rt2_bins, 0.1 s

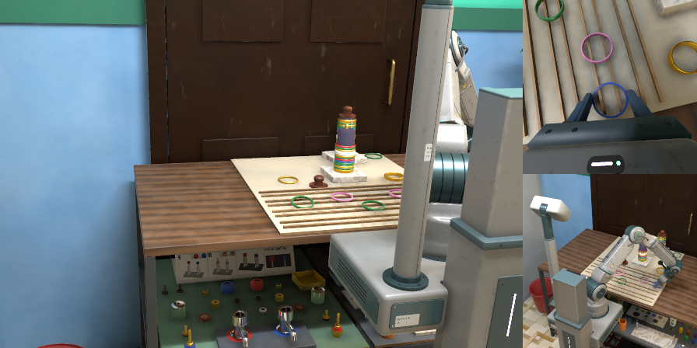R 488 -228 29, 8 50 -86, 99 -16 0, 65. Base. Camera -997 682 599, 92 -23 -31, -23 -97 3

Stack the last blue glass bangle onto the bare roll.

0 128 128 134 128 128 128 122 128 128 128
